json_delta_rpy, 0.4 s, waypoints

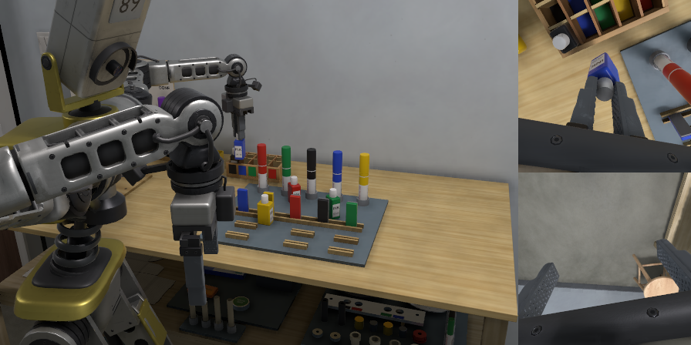R 301 -364 1127, 0 0 -100, 0 100 0, 110. L 253 614 985, 1 0 -100, 58 -81 1, 18. Base. Camera 423 -987 1524, -7 92 -38, 100 6 -4

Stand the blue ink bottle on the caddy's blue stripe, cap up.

{"right": {"position": {"x": -0.3, "y": -0.2, "z": -0.6}}, "left": {"position": {"x": 9.4, "y": 53.9, "z": -13.3}, "rotation": {"roll": 0.2, "pitch": -0.1, "yaw": -7.3}, "grip": 0.09}, "base": {"forward": 0.1, "left": 0.0, "turn_left": 0.0}}
